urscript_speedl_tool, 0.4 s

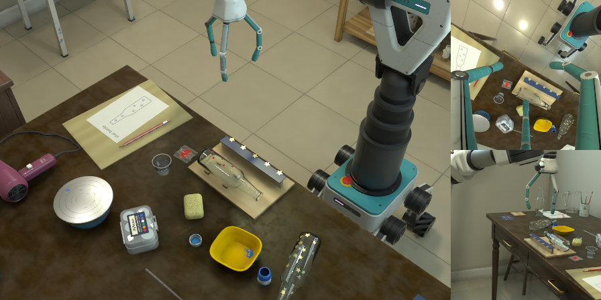R -10 843 1079, 0 100 0, 72 0 -70, 112, tips 0 -62 200, 55 31 200, -55 31 200. Camera 1087, -2 74 67, 100 3 0

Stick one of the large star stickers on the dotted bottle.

speedl(in_tool([0.002, 0.003, -0.004, 0.00, 0.00, 0.00]), a=5)
rq_move(141)
set_thumb([0.000, 0.038, -0.006])
set_index([-0.032, -0.018, -0.001])
set_middle([0.032, -0.019, -0.003])
